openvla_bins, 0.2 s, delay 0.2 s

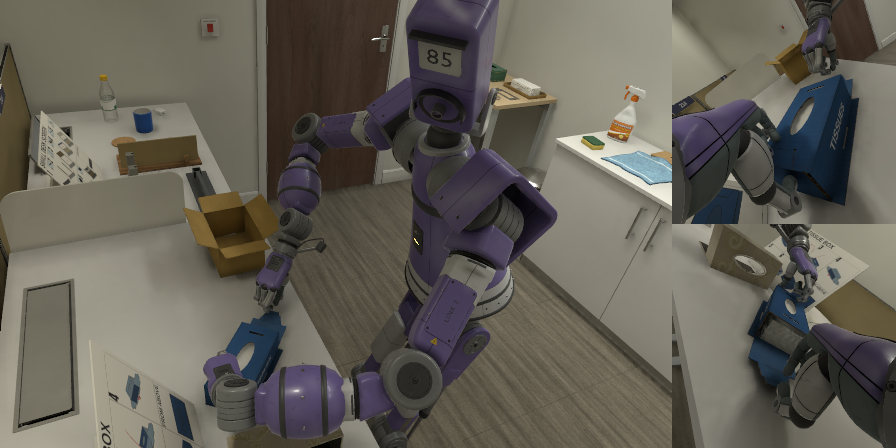R -163 214 1254, -16 90 40, -39 32 -87, 3, tips 18 34 106, 18 60 107, 6 43 75, -10 40 66. L -224 338 1024, -18 63 76, 37 76 -54, 33, tips 16 -13 109, 15 -80 110, 6 -43 74, -10 -40 66. Base. Camera 1769, 8 -82 -57

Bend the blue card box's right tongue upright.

128 136 133 128 129 129 10 128 128 128 128 128 128 128 128 128 128 128 128 128 128 128 128 128 128 89 128 128 128 129 128 128 128 128 128 128 128 128 128 128 128
